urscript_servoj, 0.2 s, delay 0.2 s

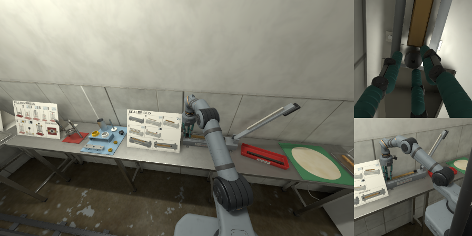R joints -2 -18 57 53 -23 82 -146, 678 180 93, 0 1 -100, -61 -80 -1, 35. Torso joints 730. Camera 25 180 775, 77 10 -63, 13 -99 0
servoj([-0.0430, -0.3119, 0.9915, 0.9272, -0.4046, 1.4398, -2.5519])
rq_move(185)
set_torso([0.730])

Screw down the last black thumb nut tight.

servoj([-0.0414, -0.3129, 0.9934, 0.9271, -0.4051, 1.4378, -2.5879])
